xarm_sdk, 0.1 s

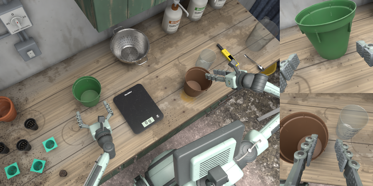R 426 -331 138, 67 5 -74, -6 -99 -12, 40. L 612 222 63, 93 -14 -34, -15 -99 0, 116. Camera 210 298 1116, 30 -27 -92, -55 -83 6
right.set_servo_cartesian([426.3, -330.8, 137.8, -171.0, -41.7, -9.3])
right.set_gripper_position(294)
left.set_servo_cartesian([612.2, 222.4, 62.9, -179.5, -70.1, -9.3])
left.set_gripper_position(850)

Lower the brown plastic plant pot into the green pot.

right.set_servo_cartesian([433.3, -330.7, 129.8, -171.0, -39.7, -9.2])
right.set_gripper_position(228)
left.set_servo_cartesian([635.4, 208.1, 53.9, -179.5, -70.1, -10.3])
